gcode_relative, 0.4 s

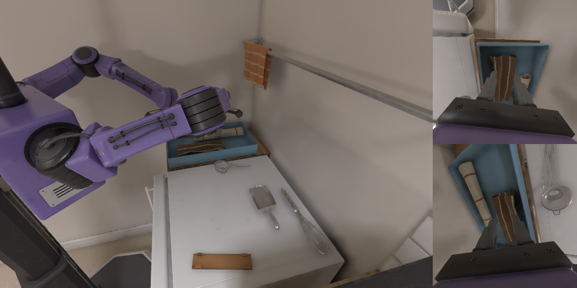R 628 -193 171, 32 30 -90, -66 -62 -43, 36. L 496 -50 171, 25 23 -94, 69 64 34, 35. Base. Camera 0 -691 644, 64 52 -57, 61 -79 -2

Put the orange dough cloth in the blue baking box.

T1 G91 G1 X-0.1 Y-2.1 Z-0.2
T2 G91 G1 X-0.2 Y-1.7 Z0.8 A-0.2 B0.0 C0.0 S34.7
M100 (base) 4.0 -0.4 -10.2
